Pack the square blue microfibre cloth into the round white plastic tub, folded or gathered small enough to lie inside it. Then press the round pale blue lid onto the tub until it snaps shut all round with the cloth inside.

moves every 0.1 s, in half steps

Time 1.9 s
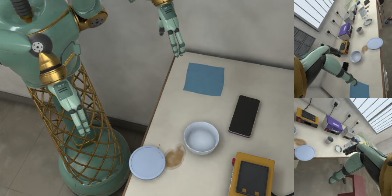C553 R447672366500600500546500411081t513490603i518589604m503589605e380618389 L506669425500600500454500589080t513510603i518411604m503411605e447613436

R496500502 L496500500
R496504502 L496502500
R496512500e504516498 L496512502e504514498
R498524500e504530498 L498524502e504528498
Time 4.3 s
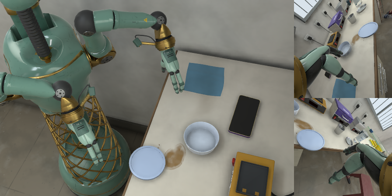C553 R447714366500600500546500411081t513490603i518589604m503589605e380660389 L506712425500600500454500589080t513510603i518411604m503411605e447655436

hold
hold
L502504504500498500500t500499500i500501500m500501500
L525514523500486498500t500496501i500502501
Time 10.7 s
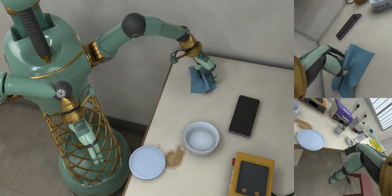C553 R447714366500600500546500411081t513490603i518589604m503589605e380660389 L538740450500600499409501541020t514477603i518424607m504464603e479665442

L491448474500502500500t500497500i500503500
L485426451498504500500t500497500i500503500
L485422437498504500500t500497500
L486432429498504502500t500497500i500503500
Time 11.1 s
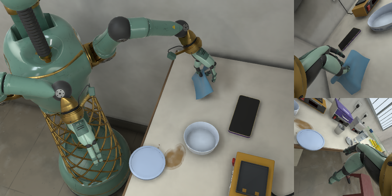C553 R446714366500600500546500411081t513490603i518589604m503589605e379660389 L535725438500600499410501543015t514474603i517427607m504465604e470662435

L486454421494510504500
L483472413492516506500t500497499i500502499
L483480409490516507500i500502499
L483484405490516507500t500497499
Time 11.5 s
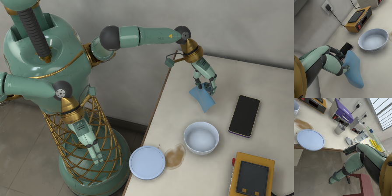C553 R447714366500600500546500411081t513490603i518589604m503589605e380660389 L532719418495600494415499553012t514472603i517430606m504465604e464664428

L481486403490518507500t499496499i500502499
L479488403490518507500i500502500
L479490403488518507500
L479490403488518505500i500501500
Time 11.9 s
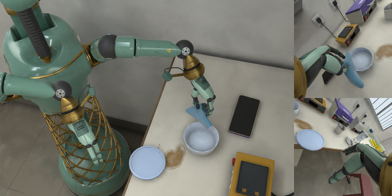C553 R447714366500600500546500411081t513490603i518589604m503589605e380660389 L528716396489599489423498564010t514471602i517432606m504464604e463667423

L481490401490516505500t499497500i500501500m500502499
L481492407490516507500
L487496445492510504500t499496499i500501500
L495498484
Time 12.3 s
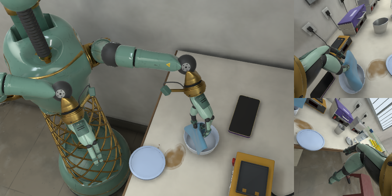C553 R447714366500600500546500411081t513490603i518589604m503589605e380660389 L525715380484598486429499570009t514470603i517433605m503464605e464671420

Li500501500
Li500501500
hold
hold
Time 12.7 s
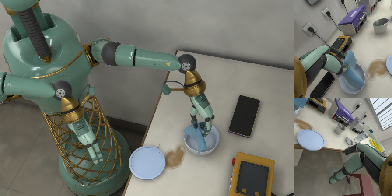C553 R447714366500600500547500411081t513490603i518589604m503589605e380660389 L525715381484598485429499570007t514469602i517434605m503464605e464671420

L496500500
hold
hold
hold
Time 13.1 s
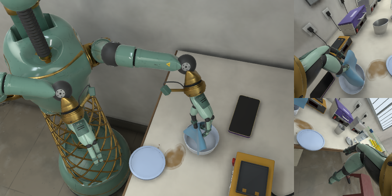C553 R447714366500600500546500411081t513490603i518589604m503589605e380660389 L525715381484598485429499570007t514469602i517434605m503464605e464671420

hold
hold
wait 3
Li500502500
Li501503501
